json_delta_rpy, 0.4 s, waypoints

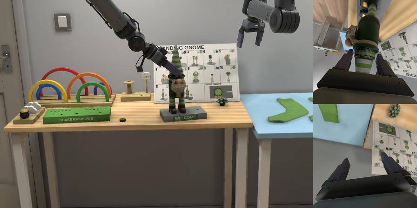R 335 -301 273, 31 0 -95, -1 100 0, 94. L 219 148 213, -17 -75 -64, 98 -22 0, 69. Base. Camera -1465 908 614, 89 -35 -29, -38 -93 -3

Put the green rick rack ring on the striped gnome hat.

{"right": {"position": {"x": 0.0, "y": 0.0, "z": 0.1}}, "left": {"position": {"x": 0.2, "y": 4.3, "z": 8.9}}, "base": {"forward": 0.0, "left": -0.1, "turn_left": 0.0}}
